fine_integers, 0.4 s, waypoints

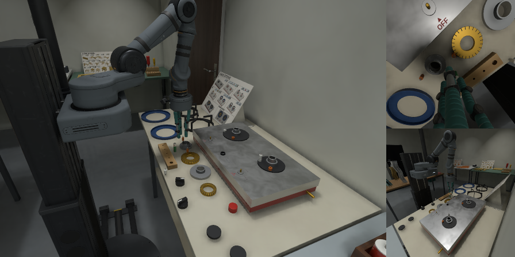R 398 142 98, 1 0 -100, -1 -100 0, 27. Base. Camera 109 -728 588, 33 83 -45, 93 -37 1
39777,14170,9788,-31412,210,-216,2748,0,0,0

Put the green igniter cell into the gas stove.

36374,14976,7862,-31448,210,-90,2746,-12,1,-4
